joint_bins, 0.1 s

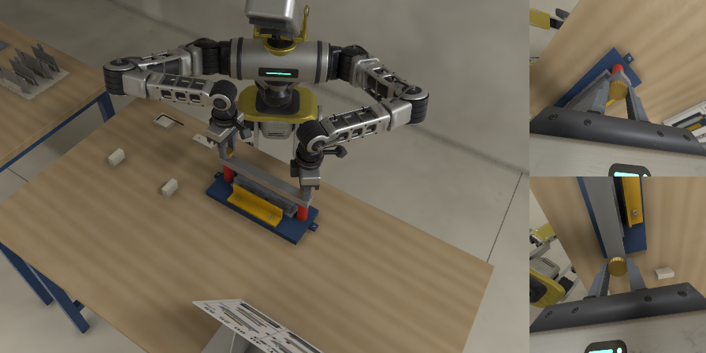R joints 110 44 -92 125 -72 91 21, 326 -135 144, 0 0 -100, 86 -50 0, 30. L joints 106 27 -96 92 104 -91 -20, 456 89 143, 0 0 -100, 99 11 0, 30. Torso joints 361. Base. Camera 1222 12 1119, -64 -3 -77, -6 100 1

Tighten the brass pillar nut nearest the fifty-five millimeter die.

134 128 123 129 130 125 170 0 127 128 130 128 127 127 85 0 127 128 128 128
